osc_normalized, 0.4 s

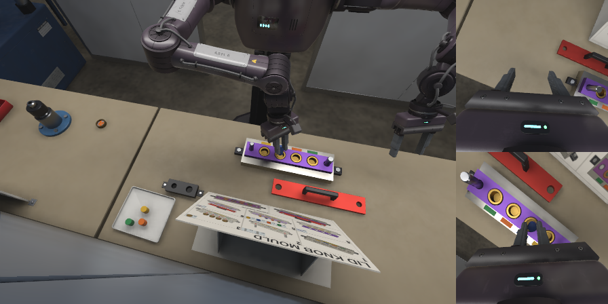R 438 68 92, 26 21 -94, 62 -79 0, 19. L 421 433 142, 49 12 -87, 25 -97 0, 70. Base. Camera 825 -18 767, -45 -12 -88, -17 98 -4

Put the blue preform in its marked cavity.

[-0.010, 0.026, -0.012, -0.007, 0.002, 0.024, 0.76, 0.000, 0.000, 0.000, 0.000, 0.000, 0.000, -0.26, 0.000, 0.000, 0.000]
